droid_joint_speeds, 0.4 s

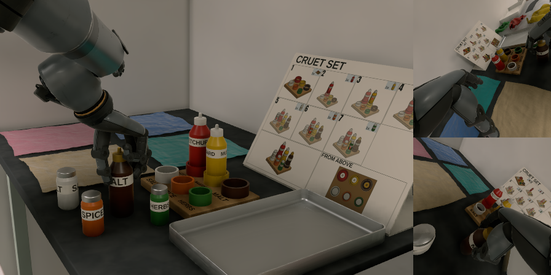R joints 23 66 -58 121 -159 50 -122, 411 -145 81, 1 -1 -100, 96 28 0, 38, tips 17 18 124, 26 73 125, 6 72 125, -13 40 61. L joints 10 65 -32 134 42 -57 24, 474 171 225, 2 0 -100, -82 58 -1, 96, tips 17 13 122, 29 -106 123, 6 -107 125, -18 -107 121. Torso joints 789. Base. Camera 107 -919 390, 51 81 -28, 85 -53 1

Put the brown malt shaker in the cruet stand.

[0.03, 0.05, 0.02, 0.07, 0.06, 0.04, 0.00, 0.76, 0.000, 0.000, 0.000, 0.000, -0.002, -0.001, 0.000, -0.003, -0.001, 0.000, 0.001, -0.007, 0.00, 0.00, 0.00, 0.00, 0.00, 0.00, 0.00, 0.00, 0.000, 0.000, 0.000, 0.000, 0.000, 0.000, 0.000, 0.000, 0.000, 0.000, 0.000, 0.000, 0.000, 0.000, 0.000, 0.000]
